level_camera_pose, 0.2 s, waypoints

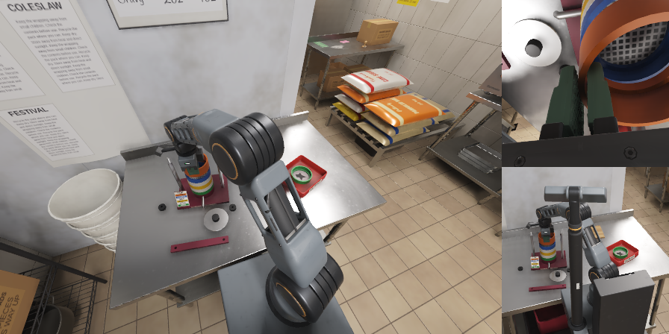R -217 534 460, -1 100 0, -16 0 99, 8. Base. Head -18 48. Camera 747, 0 75 66, 100 0 0
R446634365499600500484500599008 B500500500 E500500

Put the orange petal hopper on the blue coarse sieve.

R446635365499600500484500599000 B501500500 E501500
